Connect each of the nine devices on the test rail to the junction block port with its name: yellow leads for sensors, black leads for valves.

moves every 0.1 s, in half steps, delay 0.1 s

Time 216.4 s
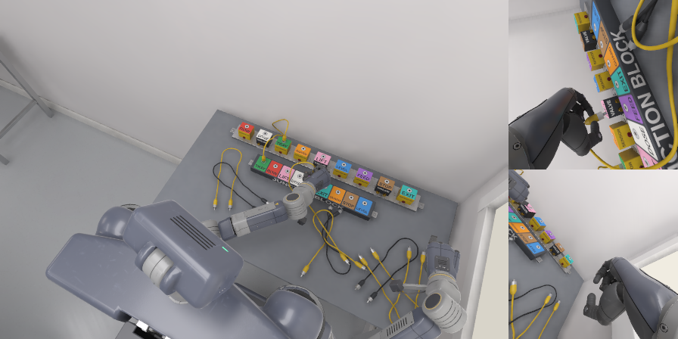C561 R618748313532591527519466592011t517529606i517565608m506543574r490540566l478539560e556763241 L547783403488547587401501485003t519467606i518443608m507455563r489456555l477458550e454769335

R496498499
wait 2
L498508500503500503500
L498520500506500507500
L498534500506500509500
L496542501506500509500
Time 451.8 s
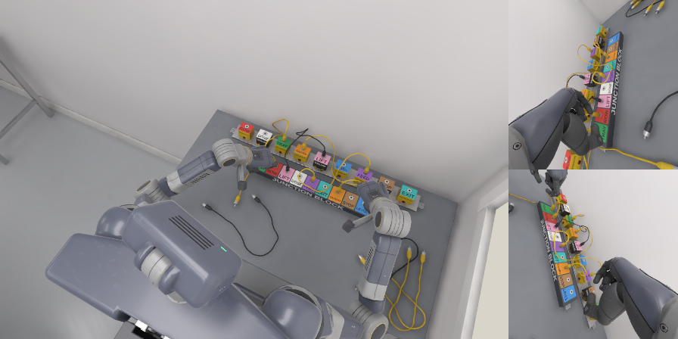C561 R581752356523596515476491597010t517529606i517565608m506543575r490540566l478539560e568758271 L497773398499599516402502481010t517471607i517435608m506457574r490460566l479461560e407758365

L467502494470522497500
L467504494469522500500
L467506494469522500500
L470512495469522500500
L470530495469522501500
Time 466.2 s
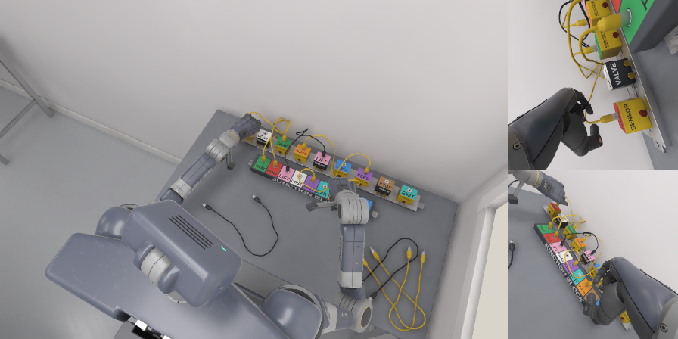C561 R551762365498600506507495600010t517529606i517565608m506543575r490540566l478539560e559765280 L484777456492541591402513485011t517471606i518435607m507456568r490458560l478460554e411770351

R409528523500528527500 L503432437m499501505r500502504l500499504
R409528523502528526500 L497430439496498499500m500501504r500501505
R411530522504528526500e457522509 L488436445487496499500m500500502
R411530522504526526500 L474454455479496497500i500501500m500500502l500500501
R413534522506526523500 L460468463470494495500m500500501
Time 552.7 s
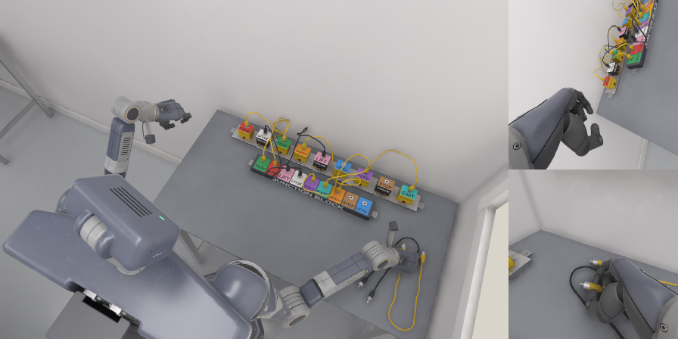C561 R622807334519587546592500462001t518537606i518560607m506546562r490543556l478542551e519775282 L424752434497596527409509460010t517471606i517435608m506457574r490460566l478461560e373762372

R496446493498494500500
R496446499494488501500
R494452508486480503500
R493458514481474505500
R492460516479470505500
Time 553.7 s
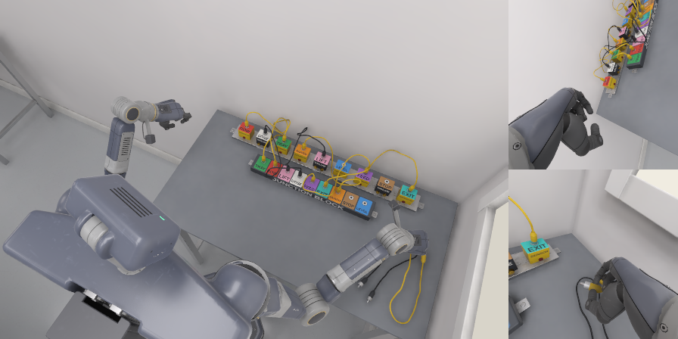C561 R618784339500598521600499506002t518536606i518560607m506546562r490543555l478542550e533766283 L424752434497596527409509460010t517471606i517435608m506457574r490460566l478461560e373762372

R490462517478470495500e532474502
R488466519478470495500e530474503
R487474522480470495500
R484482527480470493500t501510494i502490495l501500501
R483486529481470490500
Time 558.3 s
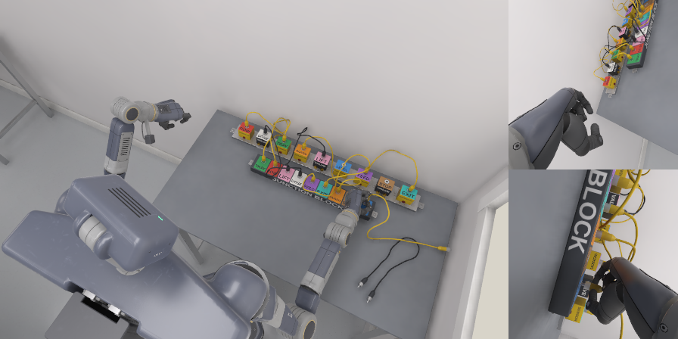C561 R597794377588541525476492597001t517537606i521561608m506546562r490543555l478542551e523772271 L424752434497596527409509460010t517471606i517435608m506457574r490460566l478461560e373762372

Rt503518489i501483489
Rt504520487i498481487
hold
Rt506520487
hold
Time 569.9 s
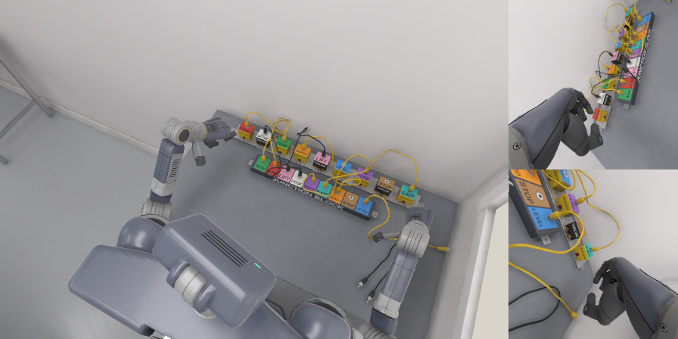C561 R629780345546589494519497598010t518529606i518565608m506543574r490540566l478540559e574765257 L465752414497596527409509460010t517471606i517435608m506457574r490460566l478461560e413762352

R532548494503526522500
R532552494505526521500
R527550493505522519500e506494509
R523544494504518516500
R515530494504512509500
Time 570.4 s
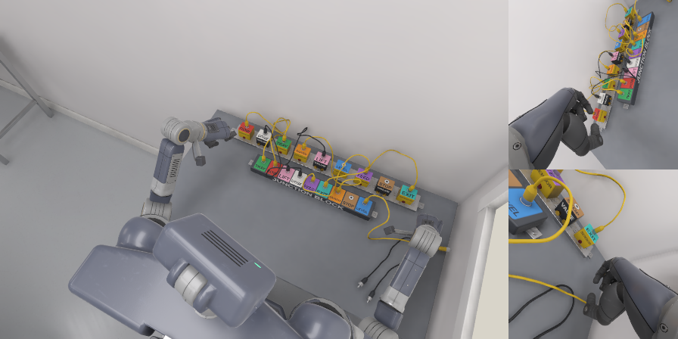C561 R636794343525596489540500592010t518529606i518565608m506543574r490540566l478540559e575764260 L465752414497596527409509460010t517471606i517435608m506457574r490460566l478461560e413762352

R505514497503506505500
R501504498
hold
hold
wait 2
R509506494
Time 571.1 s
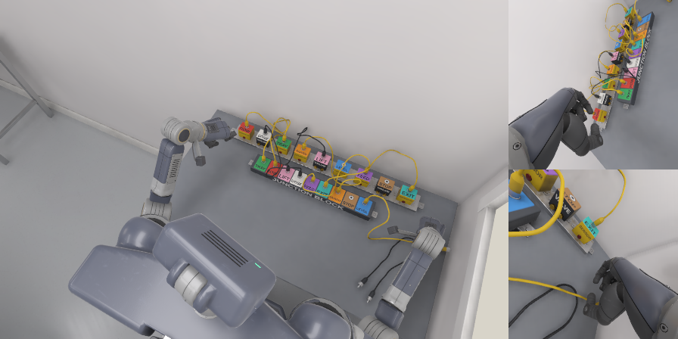C561 R637796343523597490543500590010t518529606i518565608m506543574r490540566l478540559e575764261 L465752414497596527409509460010t517471606i517435608m506457574r490460566l478461560e413762352

R521514486
R538526478500502500500
R547536474
R538540480
R520538489
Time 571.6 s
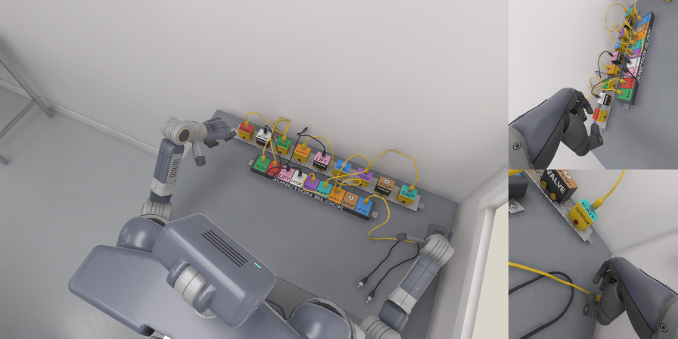C561 R648806338522597489543500590010t518529606i518565608m506543574r490540566l478540559e576763260 L465752414497596527409509460010t517471606i517435608m506457574r490460566l478461560e413762352

R505528495500500500500
R497518497
R498508499
hold
Ri499500500
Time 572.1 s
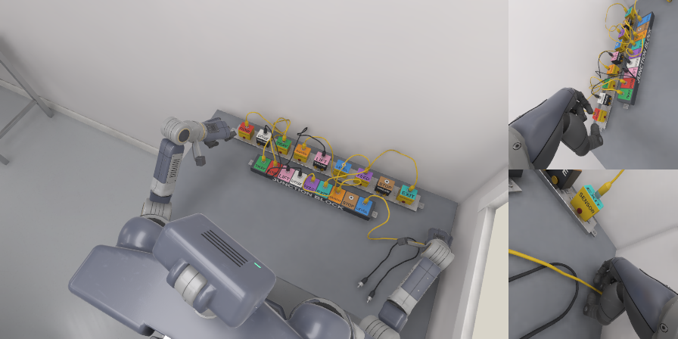C561 R648809338522597489543500590010t518529606i518565607m506543574r490540566l478540559e576763261 L465752414497596527409509460010t517471606i517435608m506457574r490460566l478461560e413762352

hold
Rt500504500i500496500
Rt500505500
Ri501496500
Ri501496500
Rt500501500i500496500
Rt500502500i500496500
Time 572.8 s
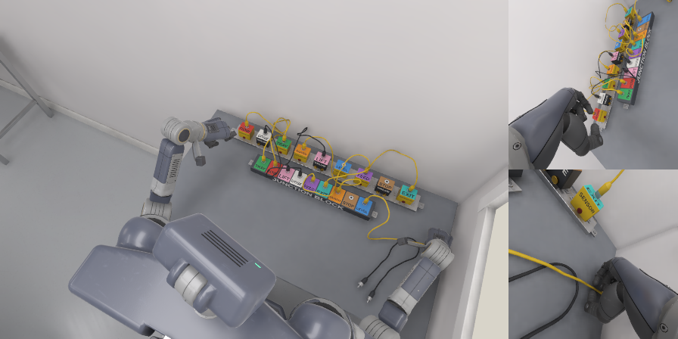C561 R648809338522597489543500590002t518534606i519559607m507543574r490540566l478540559e576763261 L465752414497596527409509460010t517471606i517435608m506457574r490460566l478461560e413762352

Rt500502500i500496500
Rt500503500i500496501
Rt500503500i500496500
Rt500503500i501496500
Rt500503500i501495500
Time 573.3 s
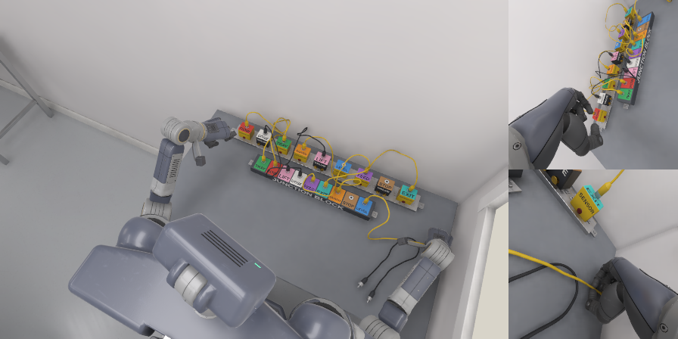C561 R648809338522597489543500590000t518537607i519554608m507543574r490540566l478540559e576763261 L464752414497596527409509460010t517471606i517435608m506457574r490460566l478461560e413762352

Rt500504500
Rt500505499i501495498
Rt500503498i500497498
Rt501506496i501494496m500500498r500500498l501500499
Rt501508495i501492495m500500497r500500497l501500497
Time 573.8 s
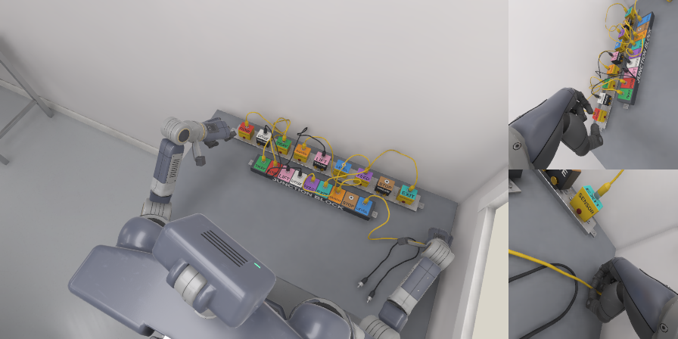C561 R648809338522597489543500590000t518538607i519553608m507543574r490540566l478540559e576763261 L464752414497596527409509460010t517471606i517435608m506457574r490460566l478461560e413762352

Rm500500497r500500497
Rm500500497r500500497l500500498
Rm500500497r500500497l500500498
Rm500500497r500500497l500500498
Rm500500497r500500497l501501498
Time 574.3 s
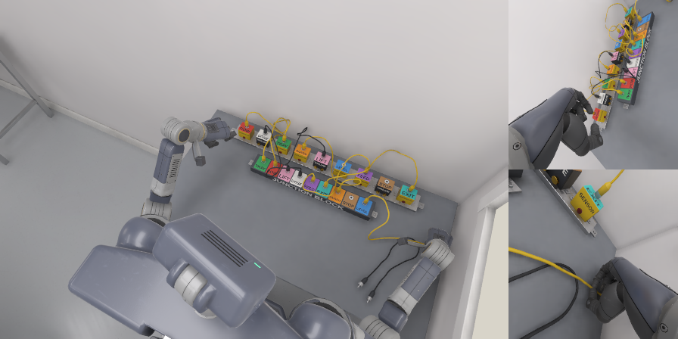C561 R648809338522597489543500590000t518539606i519552608m507544568r490540560l479540555e576763261 L465752414497596527409509460010t517471606i517435608m506457574r490460566l478461560e413762352

R500498498m500500497r500501497l500501498
Rm500500497l500501498
Rm500500497l500500498
Rm500501498r499501498l500501498
hold
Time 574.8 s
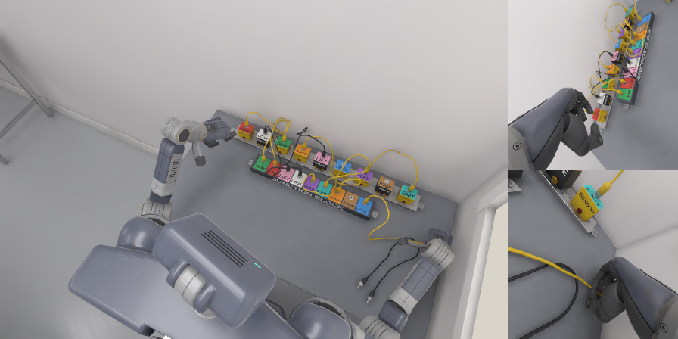C561 R648809338522597489543500590000t518538606i519552608m507544564r490541557l479541552e576763261 L465752414497596527409509460010t517471606i517435608m506457574r490460566l478461560e413762352

Rm500501499r500501499
R498498499t500504498i501496498r500502499
R496496499m500500501r500501501l500500501
R492492500m500500502
R484484500r500499502l501499502
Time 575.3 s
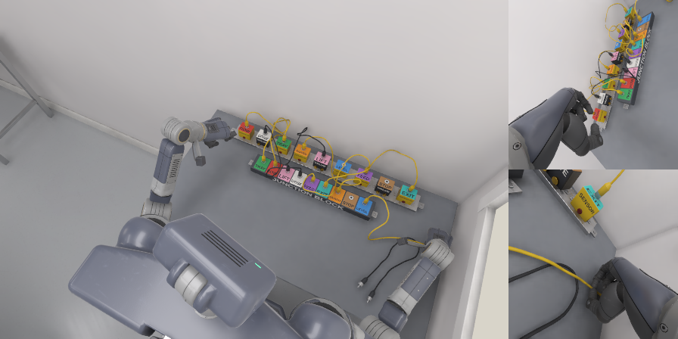C561 R647809338522597489543500590000t518538607i519552608m507545564r490543557l478542552e575764261 L465752414497596527409509460010t517471606i517435608m506457574r490460566l478461560e413762352

R473478499500500502500m500500502
R462476495i500496498
R454476489503500503500
R446480481503502503500
R439486472501504506500e463524474
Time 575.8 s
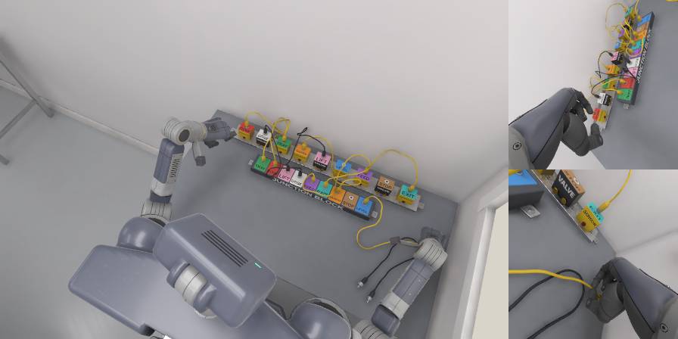C561 R634803335520598491544500590000t518538607i519552608m507545566r490542558l479541553e569768257 L465752414497596527409509460010t517471606i517435608m506457574r490460566l478461560e413762352

R438490468501504506500
R443492469503502505500t500505497m500500499
R457494476501502504500t500506497i501495497r500501499l500500499
R471496484500502502500t500507497i501494497m500500498r500501498l500501499
Rt500506497l500501498
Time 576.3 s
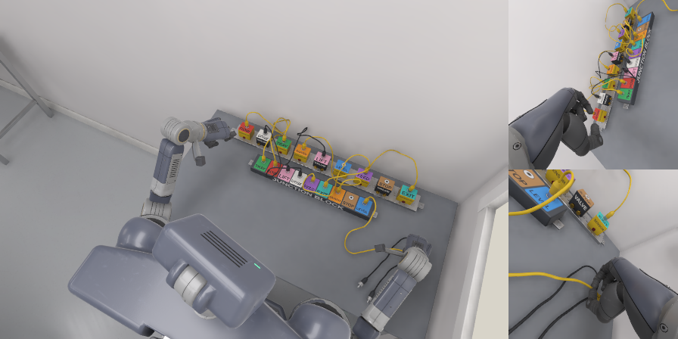C561 R623801329516598492546499589000t518538607i519552608m507545565r490542557l478541552e558774252 L464752414497596527409509460010t517471606i517435608m506457574r490460566l478461560e413762352

R497500497t500504498i501496498l500500499
Rm500500501r500500501l500500501
hold
Rm500500502l501499501
Rr500500501l501499501
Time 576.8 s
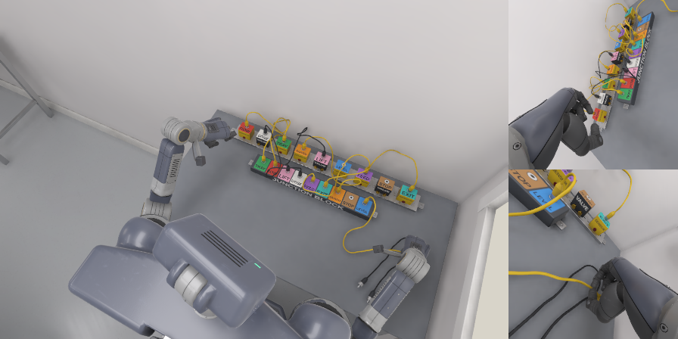C561 R623801329516598492546500589000t518538607i519552608m507545565r490542558l478541553e557775252 L465752414497596527409509460010t517471606i517435608m506457574r490460566l478461560e413762352

R498498499
R493496498500500502500
R486490493
R469480485
R451474479500500502500
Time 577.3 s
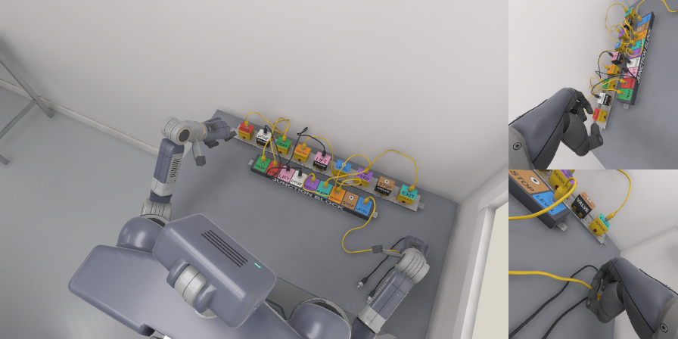C561 R619799327515599492546500589000t518538607i519552608m507545566r490542558l479541553e555776252 L465752414497596527409509460010t517471606i517435608m506457574r490460566l478461560e413762352

R433478480501502504500
R423486482503502505500t500505497
R416494486504502507500i500495497m500500499r499500499l500501499
R413500489502502508500t501506497i501494497m500500498
R411502491501502506500t500507496i501494496r500501498l500501498
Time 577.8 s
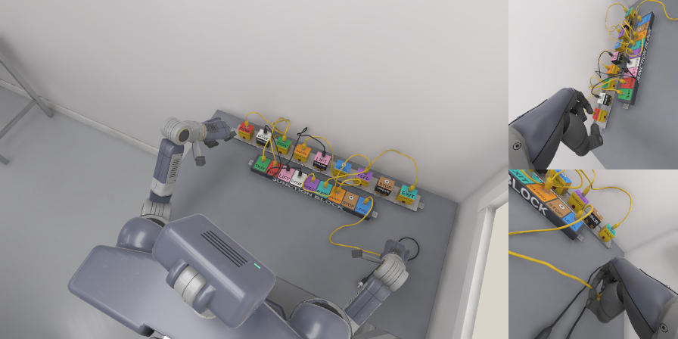C561 R595796323510599495548500588000t518538607i519552608m507545564r490542558l478542552e534781254 L464752414497596527409509460010t517471606i517435608m506457574r490460566l478461560e413762352

R412504493503502505500t501508496i502493496m500500498
R417508498504504507500t500505497i501495497
R421514505502504508500i500496498e401484525
R425522515501502506500t500504498m500500501r500500501l500499501
R429526522503502505500t500504498m500500502r500499501
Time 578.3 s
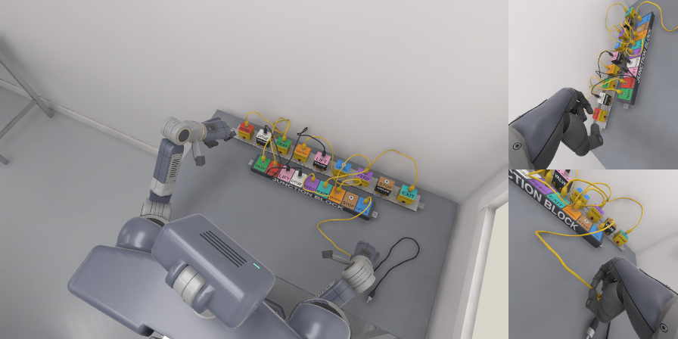C561 R573800326504600498551500586000t518538607i519552608m507545563r490543557l478541552e504777261 L464752414497596527409509460010t517471606i517435608m506457574r490460566l478461560e413762352

R430526524504502507500r500499501
R434524523504504507500m500500502r500499501l501500501
R440522523503504505500e446470497
R444520524503504503500e454474499
R451518525501504504500e465478499
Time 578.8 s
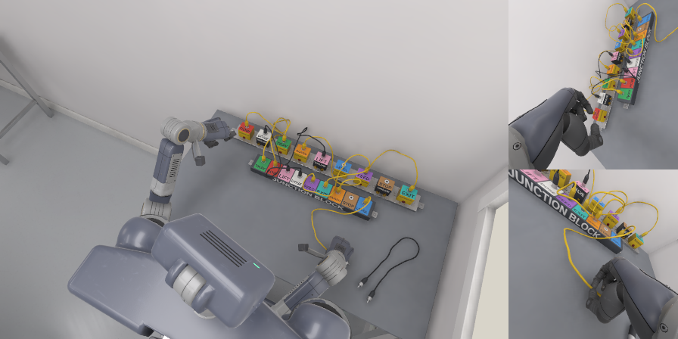C561 R555807333499600501554500584000t518538607i519552608m507545566r490542558l479541553e487769260 L464752414497596527409509460010t517471606i517435608m506457574r490460566l478461560e413762352

R454514524503504503500e471480499
R462512520e475482500
R469510516
R484504508
R492502502
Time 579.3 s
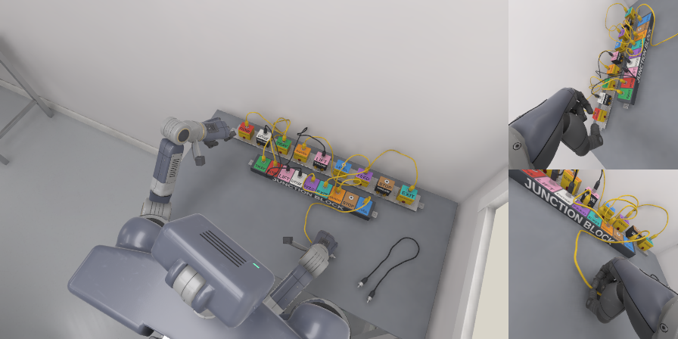C561 R547809338498600502555500583000t518538607i519552608m507545566r490542558l479541553e481765260 L464752414497596527409509460010t517471606i517435608m506457574r490460566l478461560e413762352

R498500500500500502500
hold
hold
hold
hold
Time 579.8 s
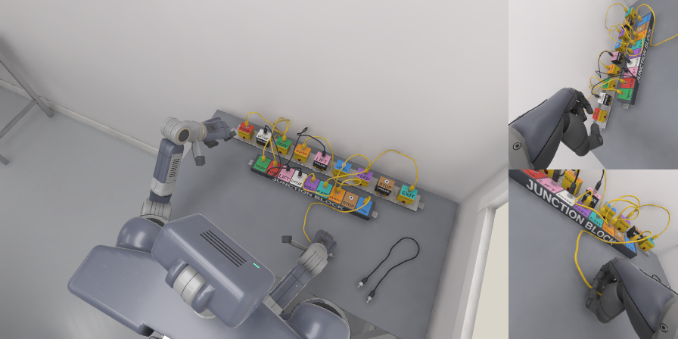C561 R547809338497600502555500583000t518538607i519552608m507545566r490542558l479541553e481765260 L464752414497596527409509460010t517471606i517435608m506457574r490460566l478461560e413762352

hold
hold
R503500495
hold
hold
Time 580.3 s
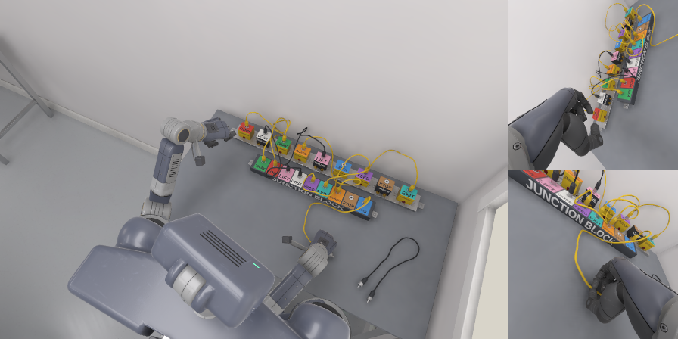C561 R547809338497600502555500583000t518538607i519552608m507545566r490542558l479541553e481765260 L464752414497596527409509460010t517471606i517435608m506457574r490460566l478461560e413762352

hold
Rt500503498i500498498m499500501r500500501l500500501
Rt500498499i500504499m499499503r500499504l501499503
Rt500493500i499511500m500499504l500499503
Rt500491501i499512500m500500503
Rt500492501i499509500m500500502r500500502l500500502
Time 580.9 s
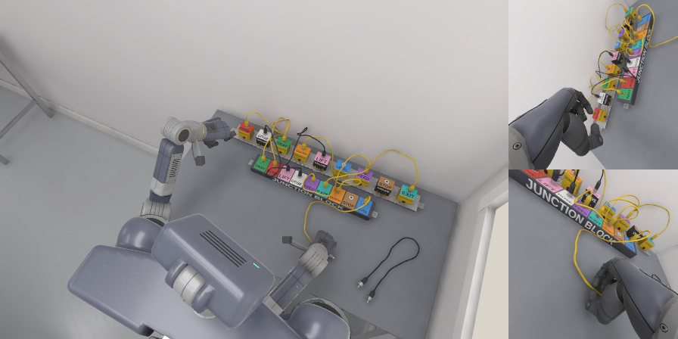C561 R547809338497600502555500583006t518532607i518562608m506544569r490541562l479540556e481765260 L464752414497596527409509460010t517471606i517435608m506457574r490460566l478461560e413762352

Rt500496500i499503500m500500505
Rr500500502l500500502
Rr500500502l500500502
R500498498
R500494498r500500502
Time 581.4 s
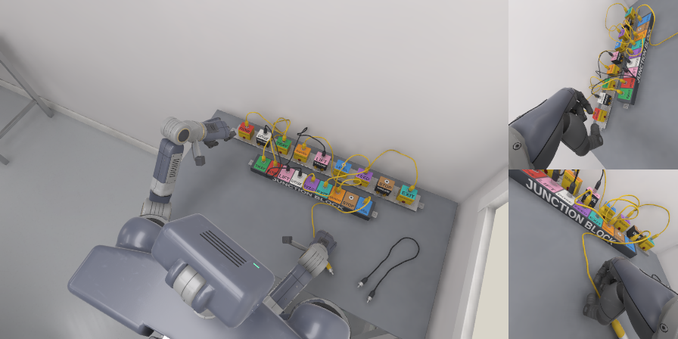C561 R547809338497600502555500583011t518528607i517565608m506544574r490541565l478540559e481765260 L464752414497596527409509460010t517471606i517435608m506457574r490460566l478461560e413762352

R501486498r500499501l500499501
R501476498
R506464492500498498500
R513450486500496498500
R520438481497492497500e522514513
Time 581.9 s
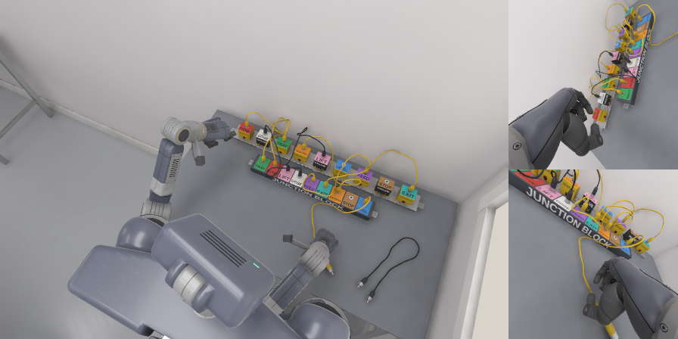C561 R549799337499600501553500585011t518528607i517565608m506544574r490540566l478539560e483766261 L464752414497596527409509460010t517471606i517435608m506457574r490460566l478461560e413762352

R527430475497488495500e534522520
R528428472497486495500e547530521
R526434473497488497500e556532525
R521450478497490497500e547524521
R511472487e530514513
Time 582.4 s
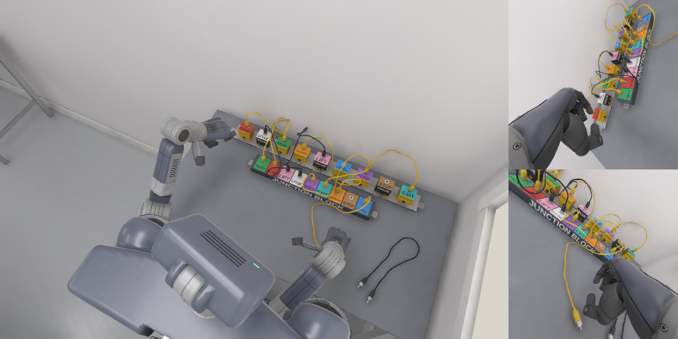C561 R555783331503600498544500590011t518528607i517565608m506544574r490540566l478539560e494773266 L464752414497596527409509460010t517471606i517435608m506457574r490460566l478461560e413762352

R504488493500498500500e514506507
R501496496
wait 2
R501500498
R503500497
R508502498501500498500
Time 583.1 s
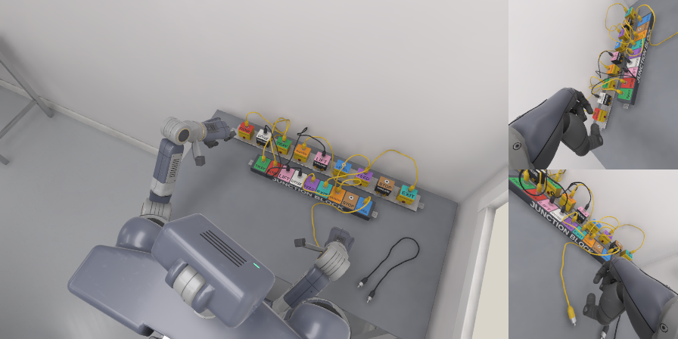C561 R556781330503600498544500590011t518528607i517565608m506544574r490540566l478539560e496774267 L464752414497596527409509460010t517471606i517435608m506457574r490460566l478461560e413762352

R514502499501498496500e518510491
R522502497501498496500e532516488
R528504497502498493500e538516486
R536504497502498493500e545518483
R543502498502498491500e556518478
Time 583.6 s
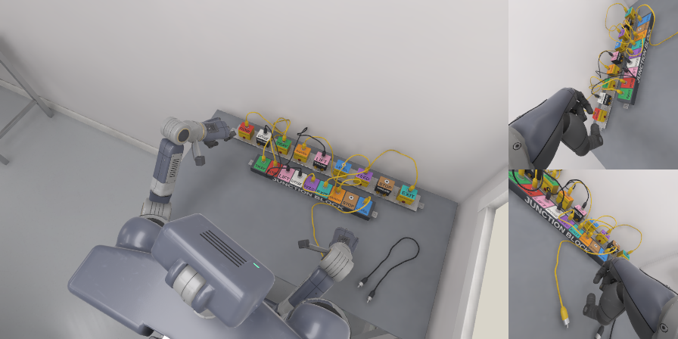C561 R561782330508600499542497591011t518528607i517565608m506544574r490540566l478539560e505778264 L464752414497596527409509460010t517471606i517435608m506457574r490460566l478461560e413762352

R550500496504498491500e564516474
R554498495504498491500e569516472
R560494493503498489500e577512468
R564490492503496489500
R566484492505496488500
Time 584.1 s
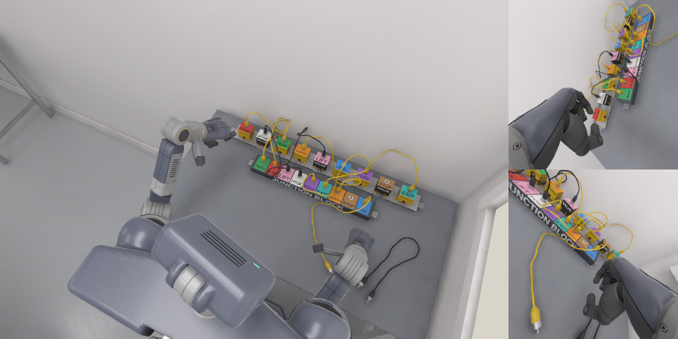C561 R579781329518598502539490592011t518528607i517565608m506544574r490540566l478539560e526781255 L464752414497596527409509460010t517471606i517435608m506457574r490460566l478461560e413762352

R570478491505498488500
R569472489505498488500
R567464489505498488500e588480464
R564460490506498490500e589472461
R562456491506498490500e584466465
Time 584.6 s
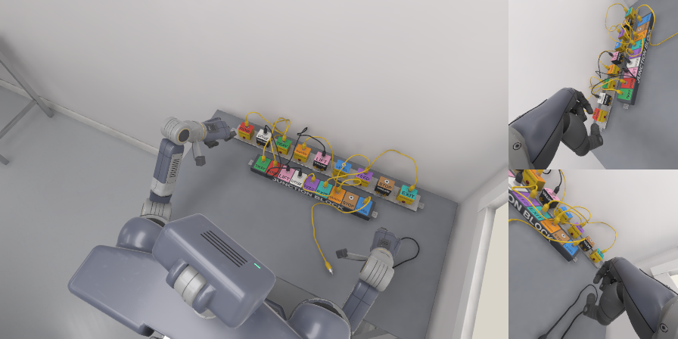C561 R598773327528596508536482592011t518528607i517565608m506544574r490540566l478539560e549776245 L464752414497596527409509460010t517471606i517435608m506457574r490460566l478461560e413762352

R557452490506498490500e577462468
R549448492506498490500e569460470
R544446493506498492500e562458474
R538448495506498492500e554458478
R532452494504496493500e547460480
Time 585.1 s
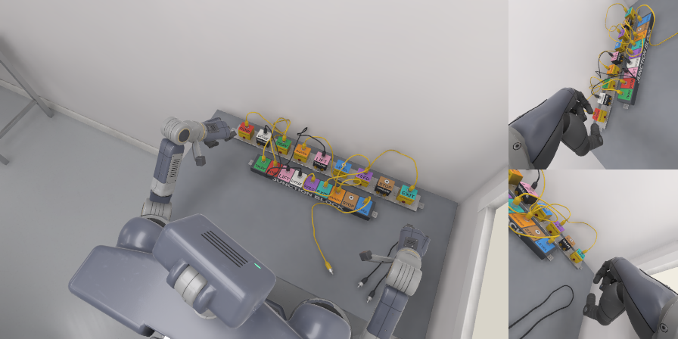C561 R611760326535593512532475591011t518528607i517565608m506544574r490540566l478539560e568765237 L465751414497596527409509460010t517471606i517435608m506457574r490460566l478461560e413762352

R526454496505498495500e539462484
R518460498503498495500e532468488
R514470497503498497500e525474492
R510478498e517482494
R504486499501500498500e512488497
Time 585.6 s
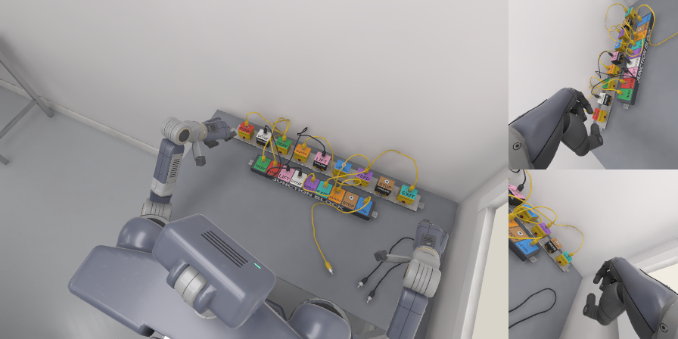C561 R618750325539591516529471591011t518528607i517565608m506544574r490540566l478539560e576757233 L465752414497596527409509460010t517471606i517435608m506457574r490460566l478461560e413762352

R500494498
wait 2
R498498499
hold
L501500496
L506500492
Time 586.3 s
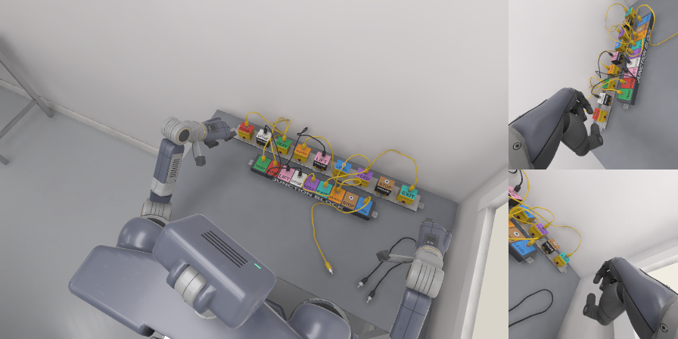C561 R618748325539590516529471591011t518528607i517565608m506544574r490540566l478539560e577756233 L465752414497596527409509460010t517471606i517435608m506457574r490460566l478461560e413762352

L518504481496500499500
L539510459491500496500
L558514442486500495500
L567516432484500496500
L573518428484500494500
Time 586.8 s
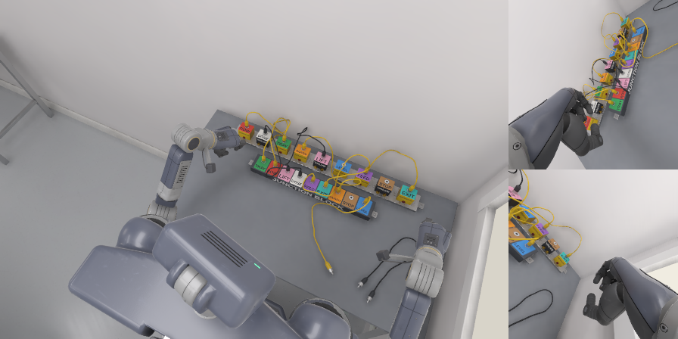C561 R618748325539590516529471591011t518528607i517565608m506544574r490540566l478539560e577756233 L477755402500598518409507459010t517471606i517435608m506457574r490460566l478461560e418765350

L574520426482500494500
L572520426482502494500
L573518428484502494500
L573518428484500494500
L573520428484500494500e526508489
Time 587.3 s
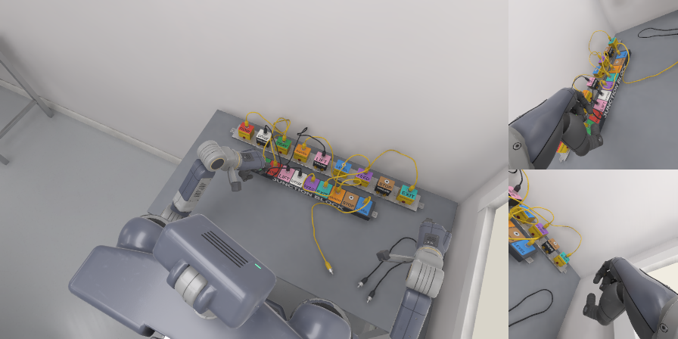C561 R618749325539590516529471591011t518528607i517565608m506544574r490540566l478539560e577756233 L498760381506600501409506458010t517471606i517435608m506457574r490460566l478461560e428769347

L572520426484500494500
L572518426484500494500
L573520428482500492500
L573520428482498492500
L573520428484498494500
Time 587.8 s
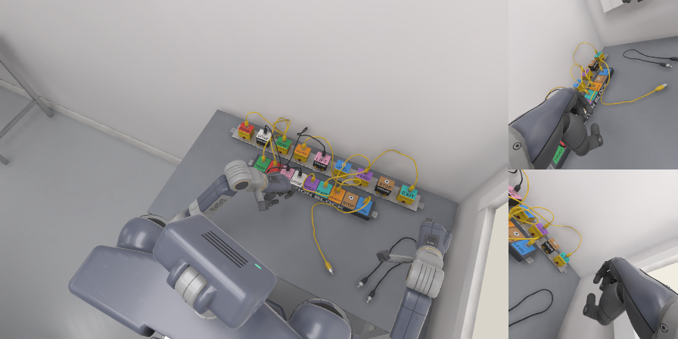C561 R618749325539590516529471591011t518528607i517565608m506544574r490540566l478539560e577756233 L519766360511598485410504457010t517471606i517435608m506457574r490460566l478461560e436771343

L573520428484500494500
L571520429484500492500
L569522429484500492500
L564530435484500494500
L553544448486498493500e510508481
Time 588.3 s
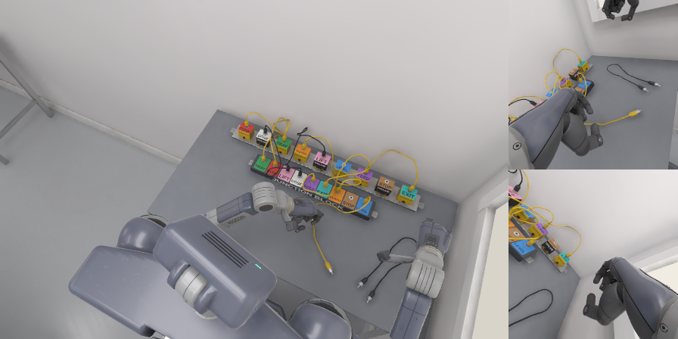C561 R618749325539590516529471591011t518528607i517565608m506544574r490540566l478539560e577756233 L540773340516594470410501457010t517471606i517435608m506457574r490460566l478461560e445772340

L541558459486498493500e496514474
L532568465486498493500
L528572470486500493500
L524568473488500493500
L519556479490498494500
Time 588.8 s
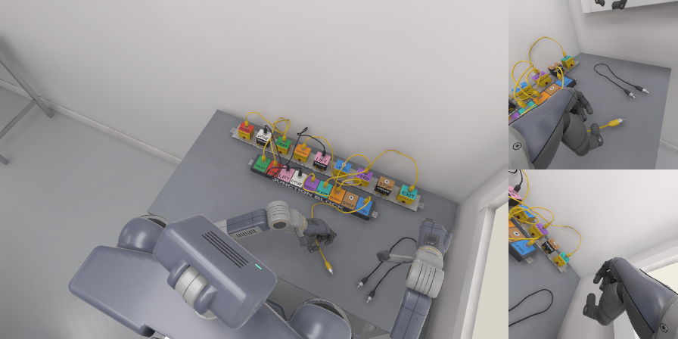C561 R618749325539590516529471591011t518528607i517565608m506544574r490540566l478539560e577756233 L550791330521588457410500456010t517471606i517435608m506457574r490460566l478461560e443776332

L509534487
L503514495498500499500
hold
L498500499
hold
L498498499
hold
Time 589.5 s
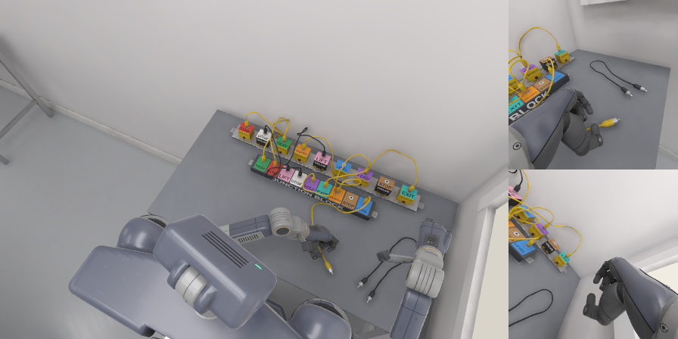C561 R618749325539590516529471591011t518528607i517565608m506544574r490540566l478539560e577756233 L552796328523586455410500455010t517471606i517435608m506457574r490460566l478461560e443777330

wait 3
L496498501
L494498501
hold
hold
L502508491
L507518480500502500500
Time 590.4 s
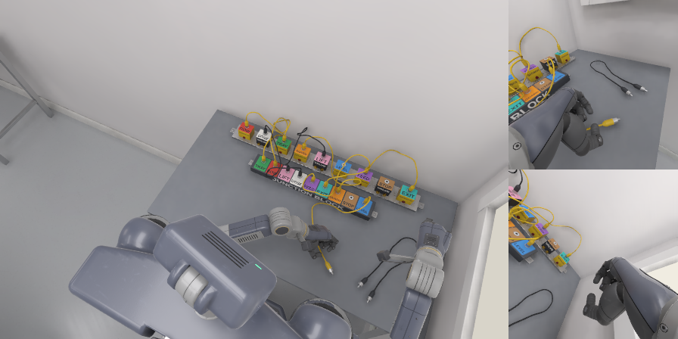C561 R618749325539590516529471591011t518528607i517565608m506544574r490540566l478539560e577756233 L552796328523586455411500455010t517471606i517435608m506457574r490460566l478461560e442777329

L515530467500504500500
L517542461500506500500
L513544470
L504538484
L500528494
